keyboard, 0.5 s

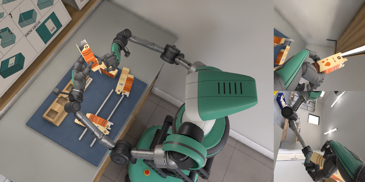R 12 1146 694, -80 22 -56, 43 -45 -78, 31, tips 16 16 107, 16 78 107, 6 44 74, -10 40 66, -22 39 60. L -46 1096 691, 56 -55 62, 42 -47 -78, 37, tips 15 -21 124, 24 -73 125, 6 -73 125, -10 -43 56, -22 -42 51. Base. Camera 2336, 14 88 45, 99 -16 0

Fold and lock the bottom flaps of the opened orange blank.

R> d24 r6 w17 L> x15
